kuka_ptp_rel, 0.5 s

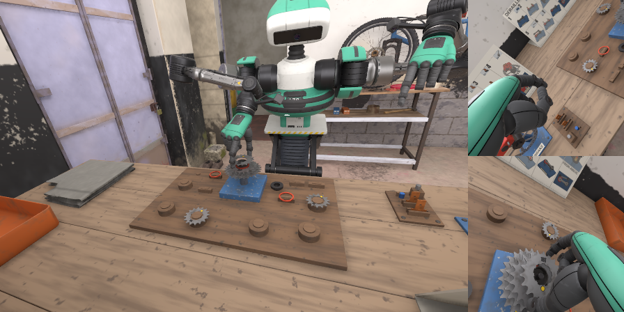R joints 123 47 -113 126 62 -82 102, 485 -138 127, 2 0 -100, 94 -35 2, 49, tips 15 3 125, 15 90 125, 7 45 63, -10 43 56, -22 41 51. L joints 102 94 -60 127 104 -79 12, 396 300 281, 0 -1 -100, -91 42 0, 0, tips 33 -78 94, 29 -110 122, 6 -40 64, -10 -38 59, -22 -37 54. Torso joints 214. Base. Camera 1054 43 421, -85 -31 -43, -29 95 -10

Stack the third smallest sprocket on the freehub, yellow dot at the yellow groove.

R: PTP_REL {A1 -0.43, A2 -0.27, A3 0.00, A4 -0.46, A5 0.36, A6 0.06, A7 -0.27}
R: GRIP(34.1)
R: SET_thumb({thumb_x -1.5, thumb_y -1.0, thumb_z -0.5})
L: PTP_REL {A1 -0.03, A2 -0.07, A3 -0.03, A4 -0.07, A5 -0.04, A6 0.01, A7 -0.01}
